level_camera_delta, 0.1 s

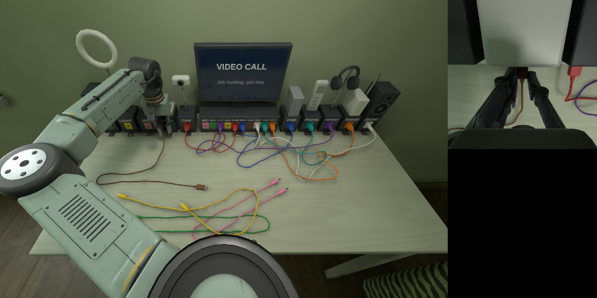R -229 519 543, 0 100 6, 100 0 2, 16. Base. Head 0 50. Camera 573, 0 76 65, 100 0 0

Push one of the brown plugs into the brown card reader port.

R500500507502500500490 B500500500
